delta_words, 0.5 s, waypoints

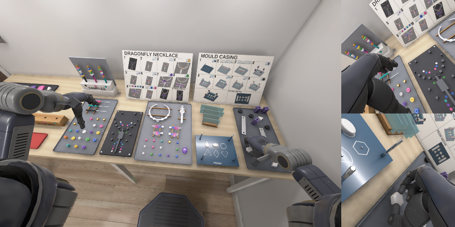R 397 644 261, 16 99 4, -20 -1 98, 10, tips 18 28 107, 18 64 108, 6 43 66, -10 41 58, -21 40 53. L -333 434 329, 0 100 0, -9 0 -100, 96, tips 15 12 123, 21 -106 124, 4 -106 125, -13 -107 122, -28 -104 102. Base. Camera 663, 0 79 61, 100 0 0

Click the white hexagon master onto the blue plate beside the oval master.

R left 83 up 55 away 17 ccw 28 close 10t501508496i502490495m500501497r500500498l500500499 L right 0 tipaway 0 B500500500
